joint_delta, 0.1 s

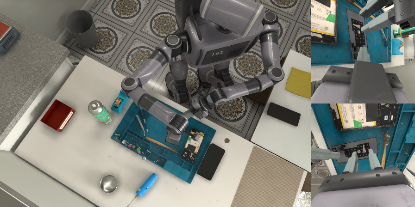R joints 95 59 -77 94 -86 106 -20, 456 -353 797, 1 1 -100, 82 -57 0, 34. L joints 89 -14 -89 74 -100 38 -125, 390 -294 781, 13 -80 -59, -65 -52 56, 0. Torso joints 123. Camera 606 -496 1891, -28 8 -96, 27 96 0

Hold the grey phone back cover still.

R494502499502498494500500 L498500498500499499501500
